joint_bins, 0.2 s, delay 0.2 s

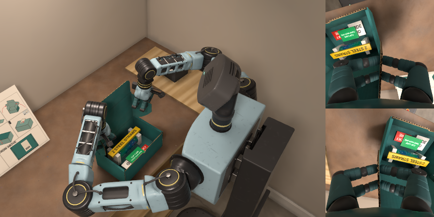R joints 73 41 -70 110 77 -99 -37, 457 -129 196, 8 2 -100, -21 98 0, 0, tips 19 -8 106, 19 5 104, -19 6 105, -19 -7 105. L joints 73 40 -70 107 76 -99 -46, 471 134 195, 8 -3 -100, 31 95 0, 0, tips 19 8 106, 19 -5 106, -19 -7 107, -19 7 106. Torso joints 703. Base. Camera -171 674 1311, 37 -56 -74, -83 -56 2

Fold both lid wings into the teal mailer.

123 134 123 152 107 134 157 0 128 128 128 128 128 128 128 128 128 128 128 128 124 136 123 153 110 137 157 0 128 128 128 128 128 128 128 128 128 128 128 128 128 128 128 128
